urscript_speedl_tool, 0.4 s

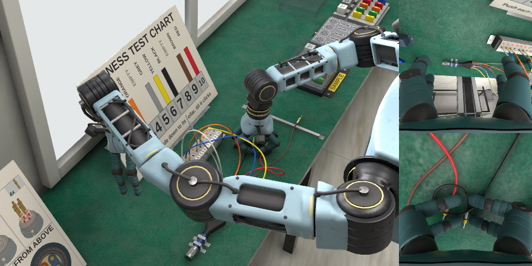R 167 1127 1079, 0 100 -6, -100 0 -5, 9, tips 19 -13 109, 19 12 108, -19 13 108, -19 -12 109. L -115 948 857, 33 94 -4, 33 -8 94, 112, tips 19 66 131, 19 -66 131, -19 -66 131, -19 66 131. Base. Camera 1121, 1 70 71, 100 -1 0

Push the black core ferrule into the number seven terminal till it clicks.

speedl(in_tool([0.000, 0.000, 0.002, 0.00, 0.00, 0.00]), a=5) # right
rq_move(233) # right
set_thumb([0.000, 0.000, 0.000]) # right
set_index([0.000, 0.000, 0.000]) # right
set_middle([0.000, 0.000, 0.000]) # right
set_ring([0.000, 0.000, 0.000]) # right
speedl(in_tool([0.000, 0.000, 0.000, 0.00, 0.00, 0.00]), a=5) # left
rq_move(0) # left
set_thumb([0.000, 0.000, 0.000]) # left
set_index([0.000, 0.000, 0.000]) # left
set_middle([0.000, 0.000, 0.000]) # left
set_ring([0.000, 0.000, 0.000]) # left
set_base([0.000, 0.000, 0.000])
